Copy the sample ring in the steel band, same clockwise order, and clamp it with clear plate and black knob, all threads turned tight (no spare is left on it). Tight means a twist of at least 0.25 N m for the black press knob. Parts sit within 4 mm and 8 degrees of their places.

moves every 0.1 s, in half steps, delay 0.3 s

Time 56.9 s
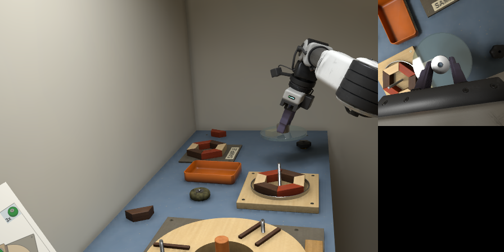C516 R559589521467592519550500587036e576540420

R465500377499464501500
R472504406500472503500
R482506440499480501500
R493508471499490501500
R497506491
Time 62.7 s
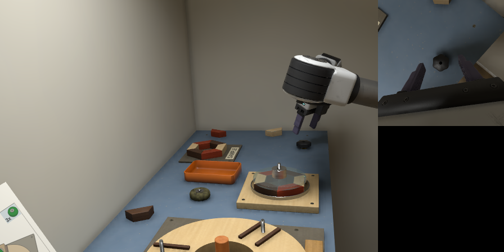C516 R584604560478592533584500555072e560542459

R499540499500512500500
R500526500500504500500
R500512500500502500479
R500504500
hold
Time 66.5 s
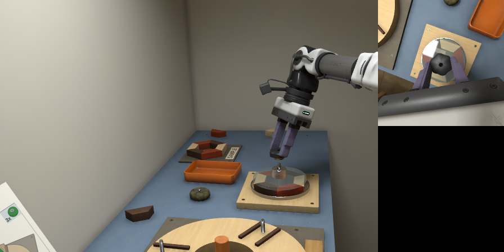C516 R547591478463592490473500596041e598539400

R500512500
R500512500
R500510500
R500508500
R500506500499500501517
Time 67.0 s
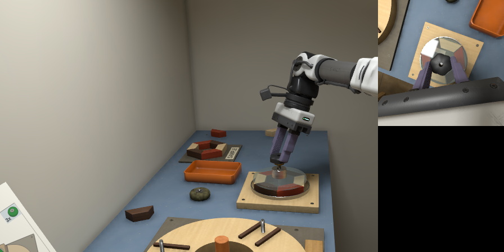C516 R547594478463592490473500596041e597540400

hold
hold
hold
hold
hold
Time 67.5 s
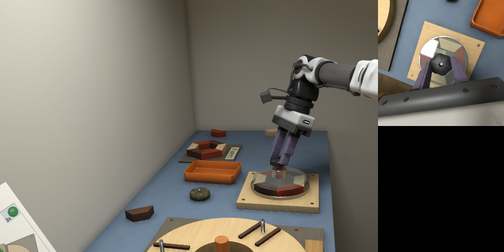C516 R547596478462592489473500596041e597541400

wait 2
R500502500510480493500
R501502501520456487500
R501504499528434480500
R503504500529420476500
R503504500528410471500
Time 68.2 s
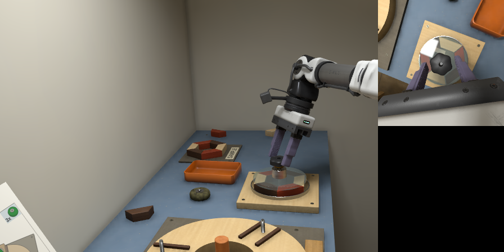C516 R547596478464593490468498595058e597541400

R501502501522410471500
R500502500515428475500e488504508
R501502501508452482473
R501502501502474490500
hold
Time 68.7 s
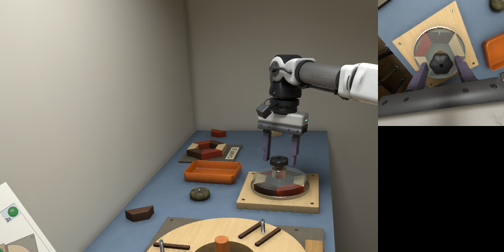C516 R548597478491600497412493546058e594542401

hold
hold
hold
hold
hold
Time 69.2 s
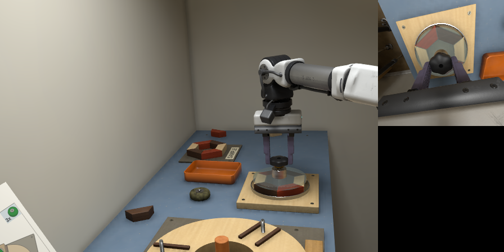C516 R548597479500600499403500524044e593542402

R501500499500526500500
R501500499500552500500
R501500499500578500500
R500500497500598500500
R499500499501608499500e487544495
R499500499500608500500
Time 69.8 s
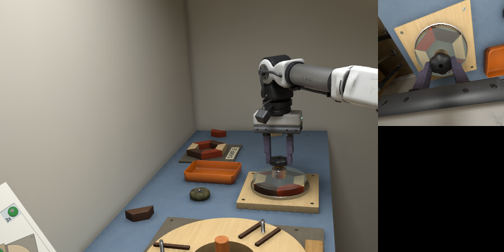C516 R548597479500600499409500542041e592544402

R500500500500608500500e496516498
R500500500500608500500e501500499
R499500499500608500500
R499500499500610500500e500502500
R500500500500610500500e503492500
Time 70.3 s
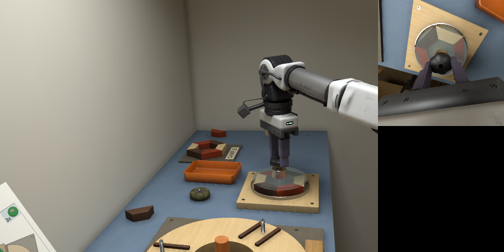C516 R548597478500600500482500598041e590552401

R500500500500608500500
R500500500500608500500e501494501
R500500500500608500500
R500500500500608500500
R500500500499608499500e499496501
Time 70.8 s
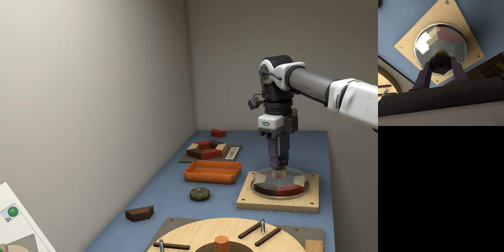C516 R548597478500600500574500567041e590553401

R501500501500608500500e501490501
R501500501500608500500e499500501
R501500501500610500500e501492501
R501500501500610500500
R501500501500608500500e496510501
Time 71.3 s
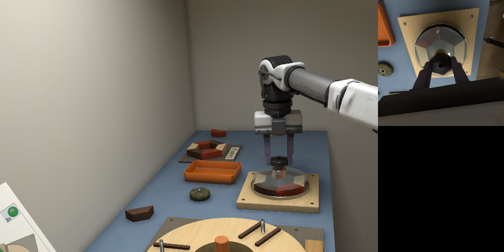C516 R548598478500600500597500474041e590553401

R503500500500608500500e501494501
R503500500500608500500
R503500500500610500500e500500500
R503500500500610500500e503490500
R503500500500604500500
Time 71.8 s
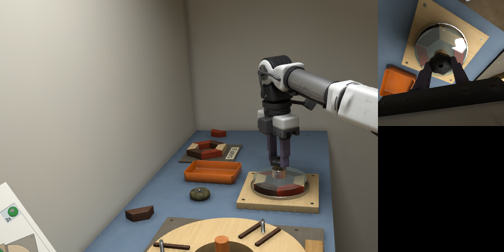C516 R547598478500600500530500404041e590553401

R501500499500584500500
R501500499500558500516
R501500499500530500500
hold
hold
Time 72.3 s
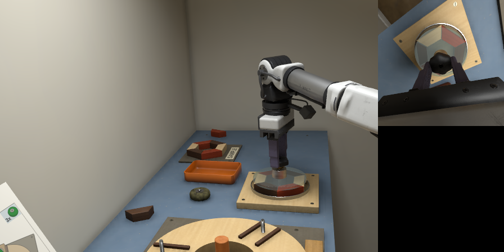C516 R547598479500600500441500420041e589555401

hold
hold
R500500500500476500500
R500500500500448500500
R500500500500422500500
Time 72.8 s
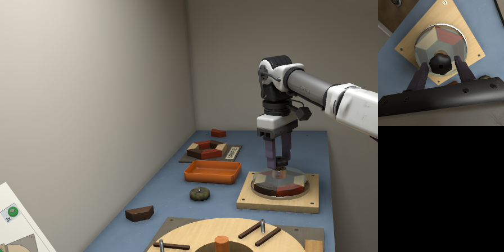C516 R548598478500600500430500428057e589556401

R501500499500402500500
R500500500500394500500
R500498500500392500500e514460501
R501500501500392500500
R500500500500392500500
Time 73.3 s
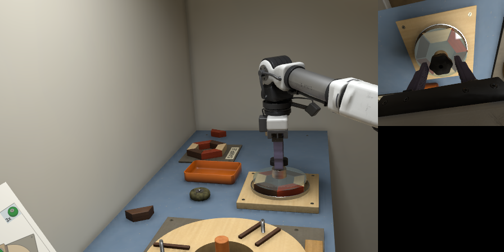C516 R548598478500600500487500401057e590552401

R500500500500392500500
R500498500500392500500e508476503
R500498500500392500500e504490502
R500500500500392500500e503494500
R500500500500392500500e499504499
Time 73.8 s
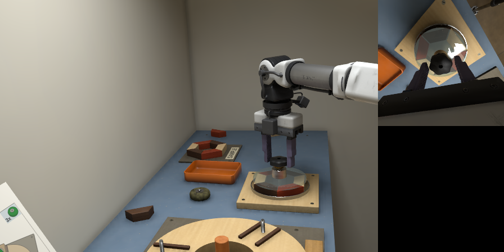C516 R548598478500600500577500436057e594541402

R500500500500392500500e500500500
R500502500500392500500e499508499
R500500500500392500500
R499500501500392500500e499504499
R500500500499392501500e499502499
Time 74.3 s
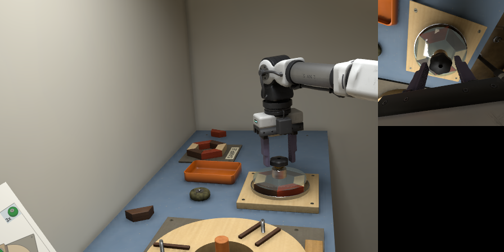C516 R548598478500600500595500531057e594540402

R500500500500392500500e499504499
R500500500500392500500e501498499
R500500500500392500500e503494500
R500500500500392500500e500502500
R500500500500390500500e500502500
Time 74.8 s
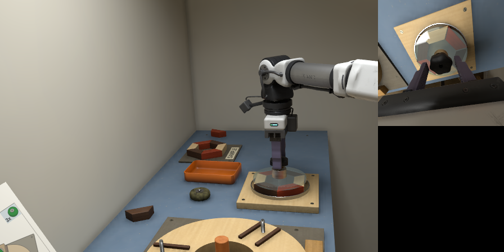C516 R548598478500600500535500594057e594540402

R500500500500392500500e497508500
R500500500500392500500e501494501
R500500500500396500500e497504500
R500500500500416500500e497506500
R501500501500442500474
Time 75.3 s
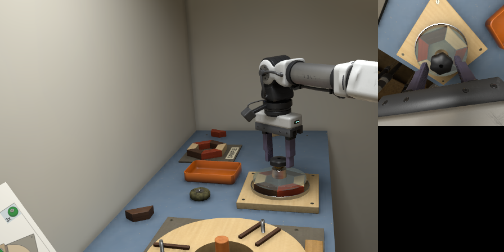C516 R548597478500600500439500579057e594540402

R500500500500470500500
R500500500500490500500
hold
hold
hold
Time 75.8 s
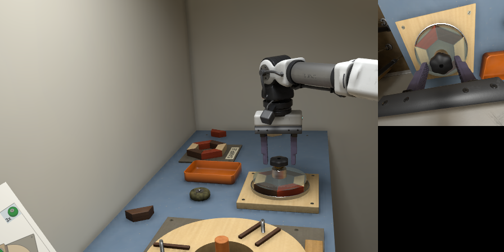C516 R548598478500600500403500525053e594540402

hold
hold
R501500499499524499500
R501500499499552499500
R501500499500580500500
R501500499500598500500e486540497
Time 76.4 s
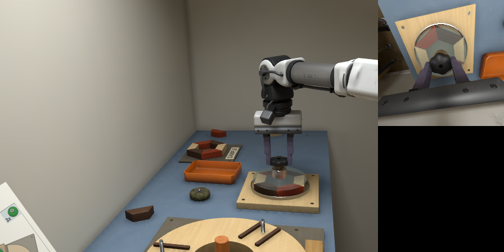C516 R548598478500600500403500526041e594539402

R500500500500608500500
R500500500500608500500
R500500500499608501500
R500500500500608500500
R500500500500608500500e497508500
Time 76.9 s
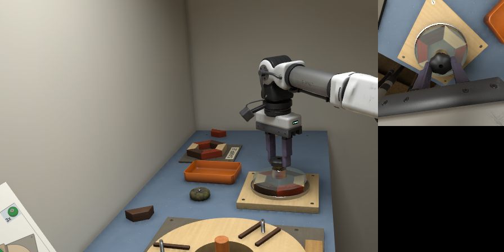C516 R548598478500600500454500589041e592548401

R500500500500608500500e499500501
R500500500500608500500e499506499
R500500500500610500500e501492501
R500500500500610500500
R500500500501608501500e499512499
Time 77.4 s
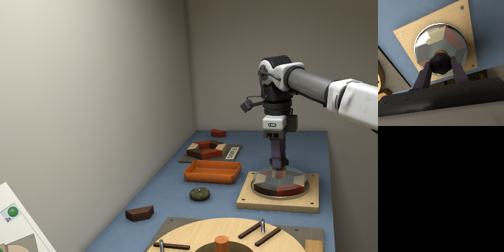C516 R548598478500600500550500587041e590553401

R500500500500608500500e503496497
R501500501500608500500
R501500501501608501500e503500497
R501500501500608500500e504490499
R501500501500608500500
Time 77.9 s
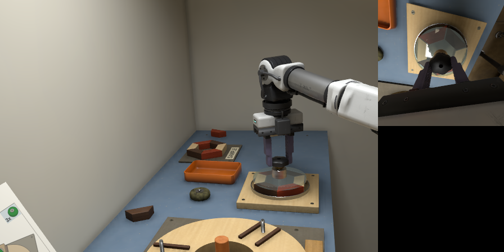C516 R548598478500600500600500504041e590553401

R501500501501610499500e500506497
R501500501500610500500e503496497
R503500500500608500500
R503500500501608499500e503496500
R503500500501608499500e503494500
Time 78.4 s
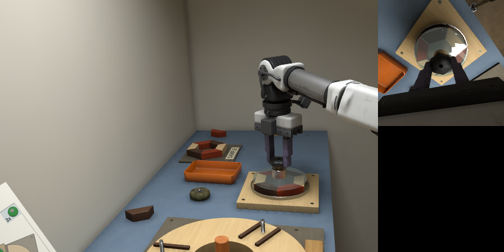C516 R548598478500600500556500417041e590553401

R503500500500608500500
R503500500500604500500
R503500500500584500500
R501500499500560500516
R501500499500532500500
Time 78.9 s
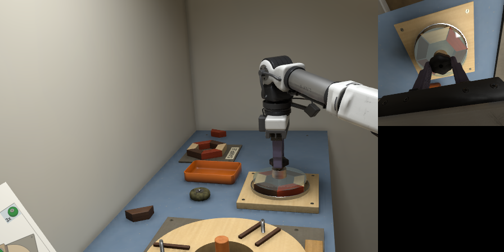C516 R548598478499600500461500408041e590554401

hold
hold
hold
hold
hold
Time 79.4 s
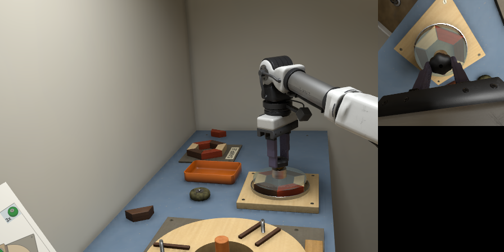C516 R548598478500600500430500429046e588558401

hold
R500500500500476500500
R500500500500448500500
R500500500500420500500
R500500500501402499500
R500500500501394499500e511462500
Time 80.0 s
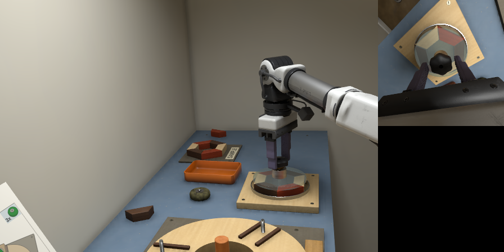C516 R548598478499600500440500420057e589558401

R500500500500392500500
R500498500500392500500
R501500501500392500500
R500500500500392500500
R500500500500392500500
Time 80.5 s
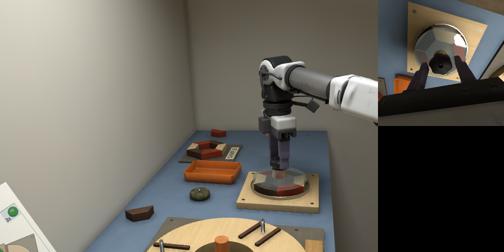C516 R548598478500600500527500404057e591549401

R500500500501392499500
R500498500500392500500e504490502
R500500500500392500500
R499500501501392501500e499506499
R500500500500392500500e500502497
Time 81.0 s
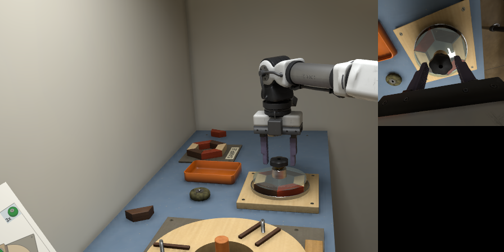C516 R548598478500600500596500472057e594540402

R500500500500392500500e496512498
R500500500500392500500e500500500
R500500500500392500500e500502500
R500500500500392500500e500500500
R500500500500392500500e501496501
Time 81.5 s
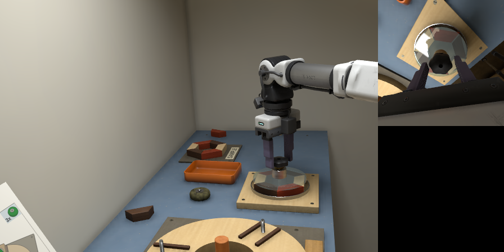C516 R548598478500600500575500566057e594540402

R500500500500392500500e500500500
R500500500500392500500e501494501
R500500500500392500500e499504499
R500500500500392500500e501496501
R500500500500392500500e500500500
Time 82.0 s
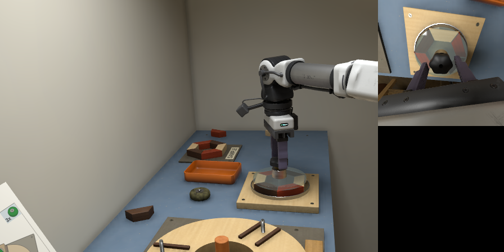C516 R548598478500600500495500600057e594540402

R500500500500394500500e499502501
R500500500500416500500
R500500500500442500474
R500500500499470499500
R500500500500490500500
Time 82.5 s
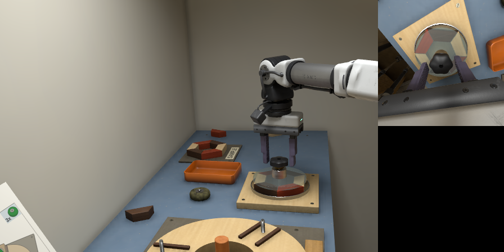C516 R548598478500600500409500543057e594540402

R500500500
hold
hold
hold
hold
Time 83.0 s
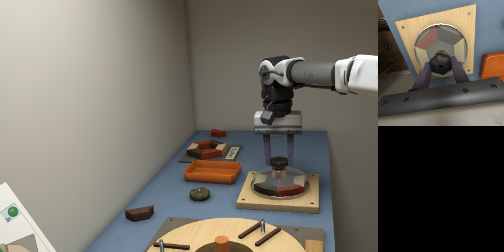C516 R548598478500600500403500524041e595537403

R501500501500526500500
R501500501500552500500
R500500500500580500500e487534495
R501500499500598500500
R501500499500608500500
R500500500500608500500
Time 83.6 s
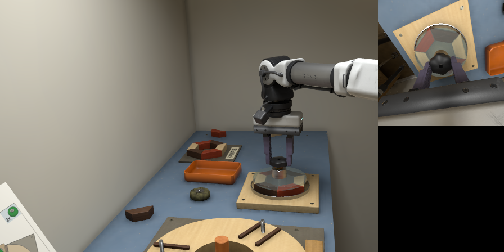C516 R548598478500600500412500548041e594539402

R500500500500608500500
R500500500500608500500e486540499
R500500500500608500500
R500500500500608500500e499506499
R500500500500608500500
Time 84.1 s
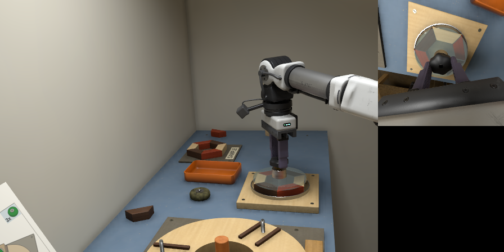C516 R548598478500600500492500600041e591549401

R500500500500608500500e497510500
R500500500500610500500e503492500
R500500500500610500500
R500500500500608500500e499506499
R500500500500608500500e503490500
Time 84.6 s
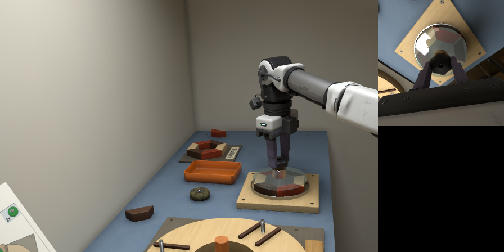C516 R548598478500600500580500560041e589554401

R500500500500608500500
R500500500500608500500e499510499
R500500500500608500500e503496497
R500500500500608500500
R500500500500608500500e501498499
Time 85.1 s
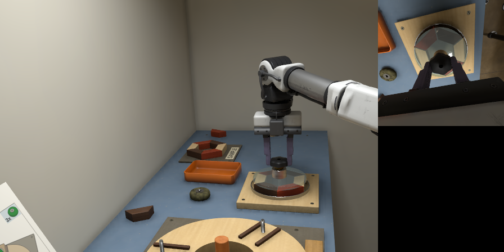C516 R548598478500600500593500464041e590553401

R500500500500608500500e504490499
R501500499500608500500
R501500499500610500500e501502499
R500500500500610500500e503492500
R500500500500604500500
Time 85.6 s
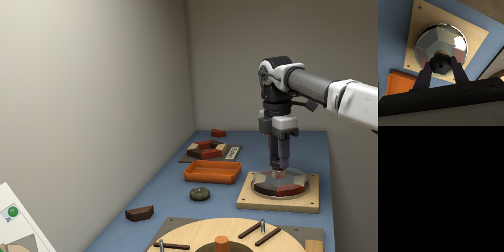C516 R548598478500600500520500402041e590553401

R501500499500584500500
R501500499500558500516
R501500499500530500500
hold
hold
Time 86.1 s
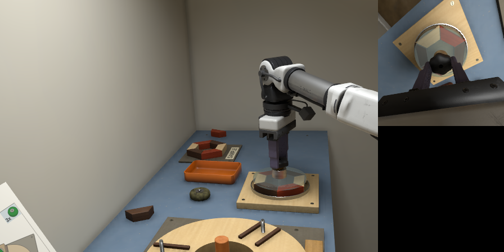C516 R548598478500600500441500419041e589555401

hold
hold
R499500501500500500500
hold
hold
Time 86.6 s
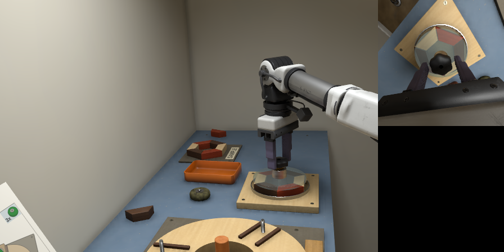C516 R548598478500600500431500428057e589556401

hold
R500500500500476500500
R500500500500448500500
R500500500500420500500
R501500499500402500500
R501500501500394500500e513462499
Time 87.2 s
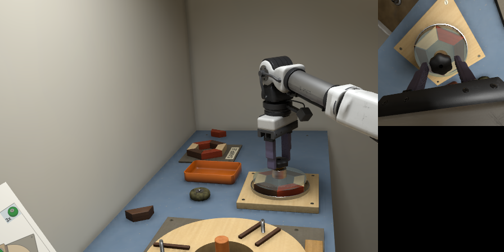C516 R548598478500600500435500424057e589556401

R500500500500392500500
R500500500501392499500
R500498500501392499500
R500498500500392500500
R500500500500392500500
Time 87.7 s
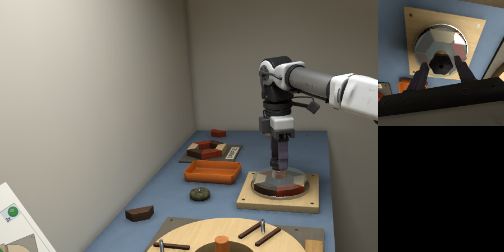C516 R548598478500600499517499402057e591548401

R500500500500392500500e504488502
R500500500500392500500e500500500
R500500500500392500500e497510497
R500500500500392500500
R500500500500392500500e499506499
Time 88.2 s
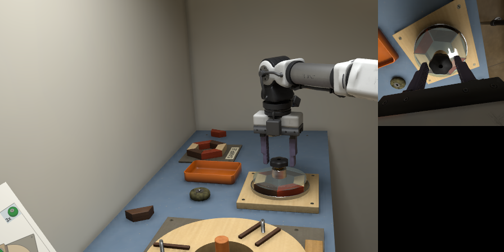C516 R548598478500600500593500462057e594540402

R500500500500392500500e500502500
R499500501500392500500e499504499
R500500500499392501500e500500500
R501500501500392500500e501494501
R500500500500392500500e500500500
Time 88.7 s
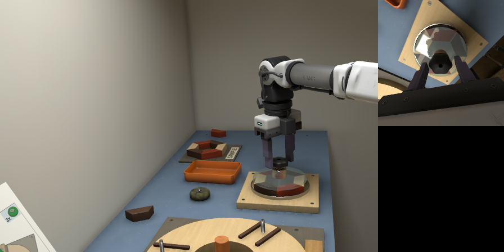C516 R548598478500600500582500558057e594540402

R500500500500392500500e503494500
R500500500500392500500e499506499
R500500500500392500500e500500500
R500500500500392500500e500500500
R500500500500392500500e501496501
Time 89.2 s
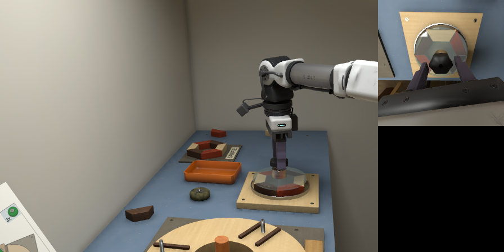C516 R548598478500600500495500600057e594540402

R500500500500396500500e499506499
R500500500500416500500e496512498
R500500500500442500474
R500500500500470500500
R500500500499490499500
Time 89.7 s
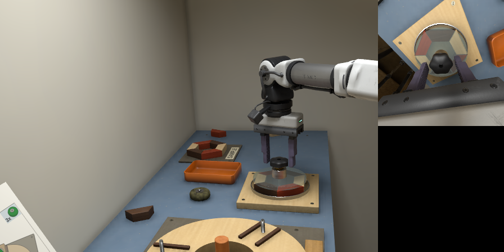C516 R548598478500600500413500550057e594540402

hold
R503500500500500500500
hold
hold
hold
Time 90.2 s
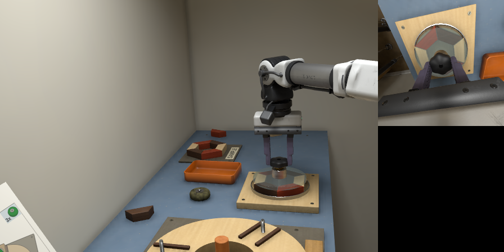C516 R548598478500600500403500524041e594540402

R500500500500526500500
R500500500500552500500e492528494
R500500500500580500500
R501500499500598500500
R501500499500606500500
R500500500500608500500
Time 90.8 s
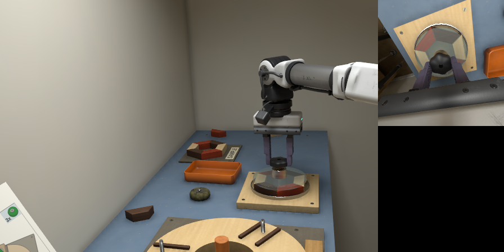C516 R548598478500600500409500541041e593542402

R500500500500608500500
R500500500500608500500
R500500500500608500500e499508499
R500500500500608500500e500500500
R500500500500608500500e500506497
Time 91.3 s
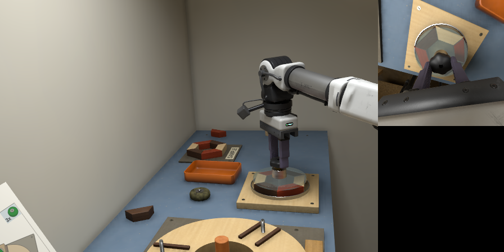C516 R548598478500600500482500598041e590552401

R500500500500610500500e501492501
R500500500500608500500
R500500500500608500500e497510500
R500500500500608500500e501494501
R500500500500608500500
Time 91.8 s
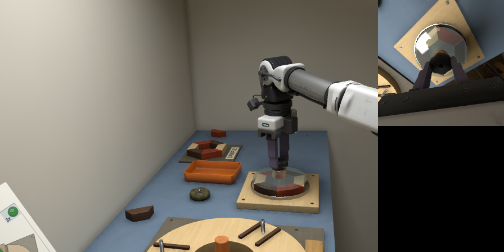C516 R548598478500600500574500568041e590553401

R500500500500608500500e497510500
R500500500500610500500e501492501
R501500501500610500500
R501500501500608500500e500498500
R501500501500608500500e503490500
